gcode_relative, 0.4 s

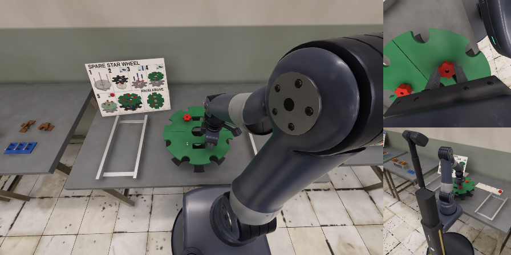R 338 53 165, 0 0 -100, -97 25 0, 34. Base. Head -3 54. Camera 13 150 734, 58 -3 -81, -5 -100 0

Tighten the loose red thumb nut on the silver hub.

G91 G1 X0.3 Y-0.5 Z-0.2 A0.0 B0.0 C0.0 S47.4
